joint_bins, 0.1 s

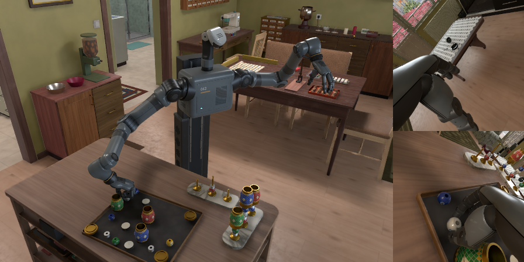R joints -18 52 29 84 91 -96 -94, 307 -581 25, 0 0 -100, 35 94 0, 12, tips 17 26 124, 25 66 125, 6 44 75, -13 40 66. L joints 0 77 47 120 85 -103 20, 422 462 445, 0 0 -100, -100 0 0, 96, tips 17 13 122, 29 -106 123, 6 -107 125, -18 -107 121. Torso joints 675. Camera 1442 -857 1020, -76 43 -49, 49 87 2

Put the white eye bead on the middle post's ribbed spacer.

126 129 131 133 130 126 131 0 128 133 127 127 123 126 128 128 126 128 128 126 128 128 128 128 128 128 128 255 128 128 128 128 128 128 128 128 128 128 128 128 128
